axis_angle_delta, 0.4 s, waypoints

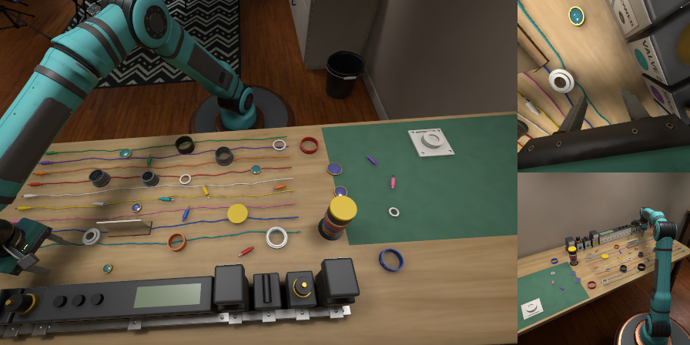R 823 -402 806, 0 1 -100, 96 -27 0, 62. Base. Camera 961 160 1432, -52 -5 -85, -2 100 -5

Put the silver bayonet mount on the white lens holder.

position: -5.4 5.0 0.4; rotation: 0.01 0.01 1.00 7.1
base: 0.0 0.0 0.0
